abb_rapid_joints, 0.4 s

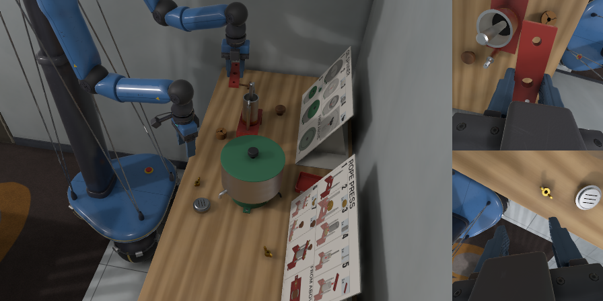R joints 12 5 100 0 -104 -53, 465 -299 153, 0 0 -100, 65 -76 0, 58. L joints -24 31 81 0 -111 -60, 574 0 258, 0 0 -100, -99 -10 0, 36. Torso joints 830. Base. Camera 775 -1198 1083, -14 69 -71, 98 19 0
T_ROB_R: MoveAbsJ [12.5,4.7,99.8,0.1,-104.1,-53.2], vmax, fine, tool0;
T_ROB_R: g_MoveTo 57.7;
T_ROB_L: MoveAbsJ [-24.0,31.1,80.6,-0.2,-111.2,-60.3], vmax, fine, tool0;
T_ROB_L: g_MoveTo 35.7;
Set_torso [830.2];
Set_base [0.0,0.0,0.0];

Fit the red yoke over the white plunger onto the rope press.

T_ROB_L: MoveAbsJ [-25.9,33.8,78.5,-0.2,-111.5,-64.6], vmax, fine, tool0;
T_ROB_L: g_MoveTo 25.7;
Set_base [0.0,-0.2,0.0];
